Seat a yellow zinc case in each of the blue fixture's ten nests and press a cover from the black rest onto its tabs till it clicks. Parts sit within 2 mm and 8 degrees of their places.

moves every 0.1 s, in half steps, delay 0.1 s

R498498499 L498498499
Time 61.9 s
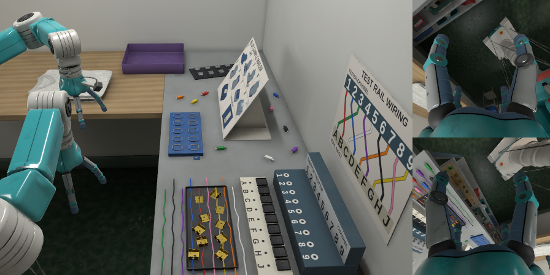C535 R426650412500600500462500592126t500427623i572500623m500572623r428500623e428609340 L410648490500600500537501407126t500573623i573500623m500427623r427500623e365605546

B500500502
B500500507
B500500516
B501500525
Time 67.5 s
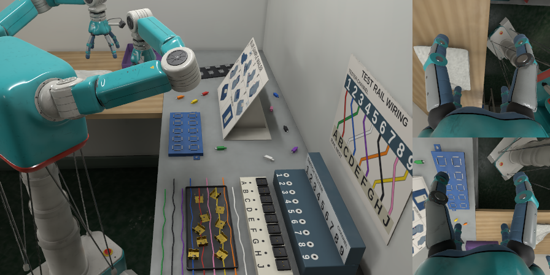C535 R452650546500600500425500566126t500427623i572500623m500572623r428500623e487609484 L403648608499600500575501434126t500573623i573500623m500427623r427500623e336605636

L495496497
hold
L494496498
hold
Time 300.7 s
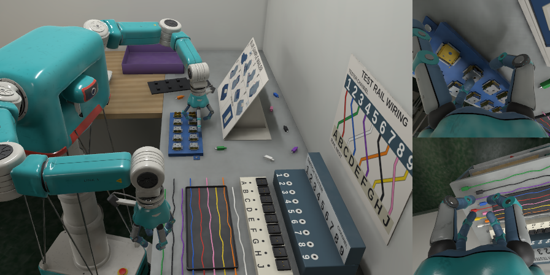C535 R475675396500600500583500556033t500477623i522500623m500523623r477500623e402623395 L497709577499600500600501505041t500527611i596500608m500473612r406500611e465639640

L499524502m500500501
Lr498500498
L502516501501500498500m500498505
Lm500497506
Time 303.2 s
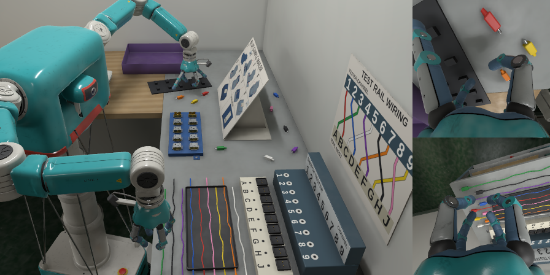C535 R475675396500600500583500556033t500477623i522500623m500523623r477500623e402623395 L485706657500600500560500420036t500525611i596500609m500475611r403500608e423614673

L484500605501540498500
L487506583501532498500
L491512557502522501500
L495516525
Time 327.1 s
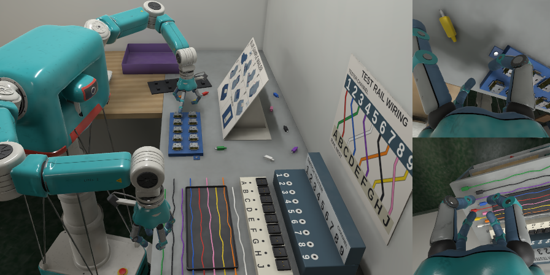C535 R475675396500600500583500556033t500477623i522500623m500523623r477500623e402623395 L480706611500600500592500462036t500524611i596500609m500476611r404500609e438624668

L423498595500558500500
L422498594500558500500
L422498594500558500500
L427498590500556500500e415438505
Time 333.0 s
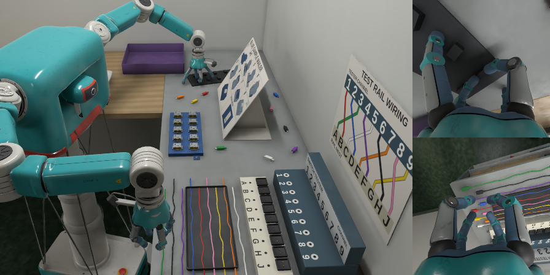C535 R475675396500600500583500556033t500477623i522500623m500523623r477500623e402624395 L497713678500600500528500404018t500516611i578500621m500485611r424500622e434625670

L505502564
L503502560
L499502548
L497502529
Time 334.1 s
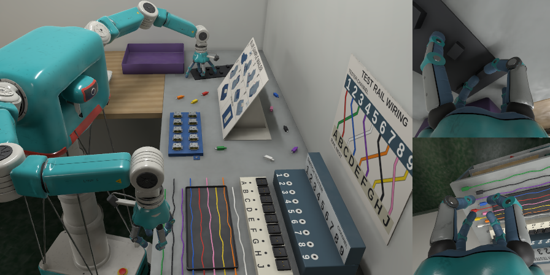C535 R475675396500600500583500556033t500477623i522500623m500523623r477500623e402624395 L499713693500600500528500404018t500516611i578500621m500485611r424500622e437630669

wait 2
Lm500512492
Lt500496498i499500500m500506497
Lt500501500i501500500m500499500
Lt500502500i501500500m500498500
Lt500503500i499500500m500496500
Lt500504500i499500500m500495500
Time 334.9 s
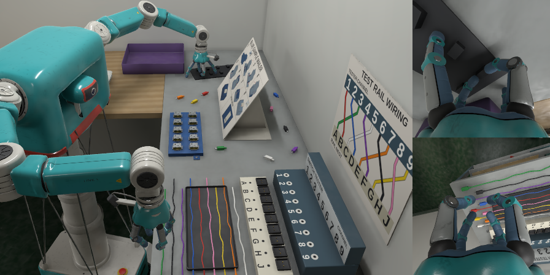C535 R475675396500600500583500556033t500477623i522500623m500523623r477500623e402624395 L499713693500600500528500404020t500517611i578500621m500484611r424500622e437630669

Lt500509500i504500498m500490500r492500496
Li510500494r488500493
Li514500491r486500491
Li512500492r489500493
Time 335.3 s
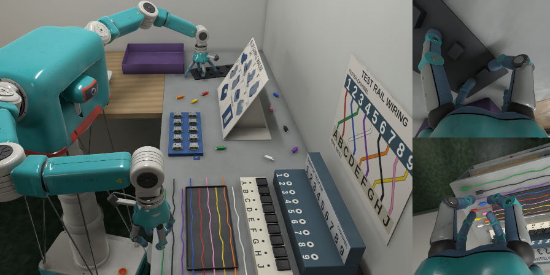C535 R475675396500600500583500556033t500477623i522500623m500523623r477500623e402624395 L499713693500600500528500404038t500526611i586500616m500474611r414500616e437630669

Li508500494r491500493
Li505500496r494500495
hold
L497490501i502500498
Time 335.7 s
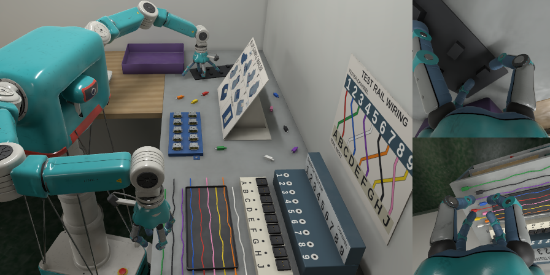C535 R475675396500600500583500556033t500477623i522500623m500523623r477500623e402624395 L499713693500600500528500404040t500527611i595500610m500473611r405500609e437630669

L496480502r499500499
L497460505i501500499
L498440503
L494420501
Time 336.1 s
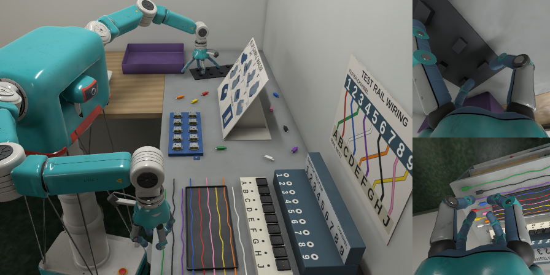C535 R475675396500600500583500556033t500477623i522500623m500523623r477500623e402624395 L498706693500600500528500404040t500527611i596500608m500473611r404500609e434626670

L489402502
L478398507
L466404511
L463422511
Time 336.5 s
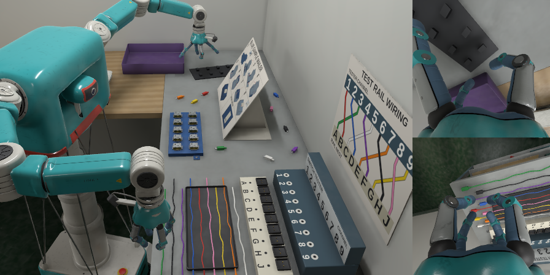C535 R475675396500600500583500556033t500477623i522500623m500523623r477500623e402624395 L494685695500600500528500404040t500527611i596500608m500473611r404500608e427615672

L469440510
L478458507
L487476505
L493488503
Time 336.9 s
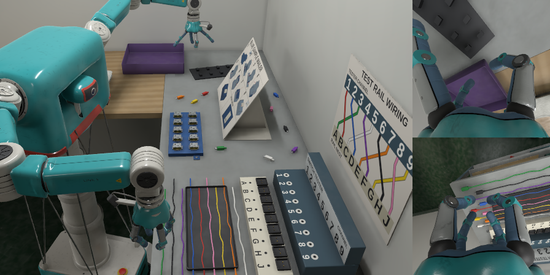C535 R475675396500600500583500556033t500477623i522500623m500523623r477500623e402624395 L489675696500600500528500404040t500527611i596500608m500473611r404500608e421610673

hold
L497498501
hold
hold
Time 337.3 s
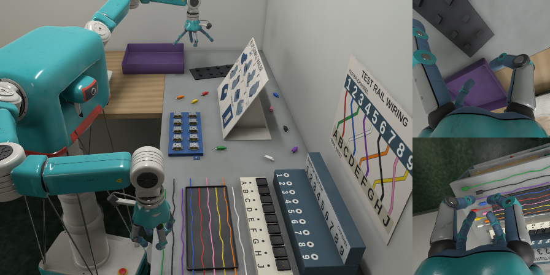C535 R475675396500600500583500556033t500477623i522500623m500523623r477500623e402624395 L489675696500600500528500404040t500527611i596500608m500473611r404500608e421609673

hold
hold
hold
hold
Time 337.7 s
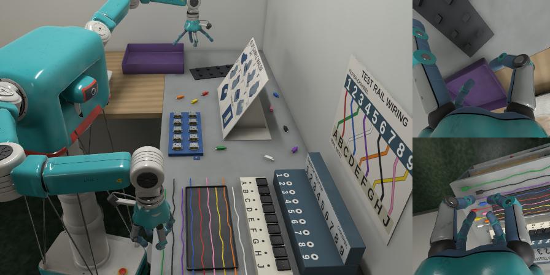C535 R475675396500600500583500556033t500477623i522500623m500523623r477500623e402624395 L489675696500600500528500404040t500527611i596500608m500473611r404500608e421609673

hold
hold
hold
hold
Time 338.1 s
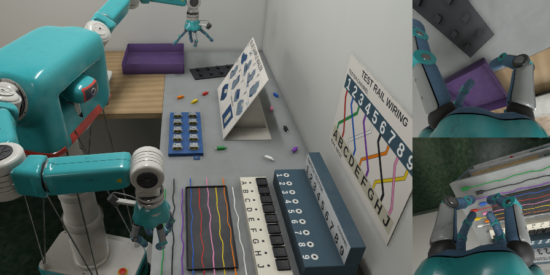C535 R475675396500600500583500556033t500477623i522500623m500523623r477500623e402624395 L489675696500600500528500404040t500527611i596500608m500473611r404500608e421609673

done
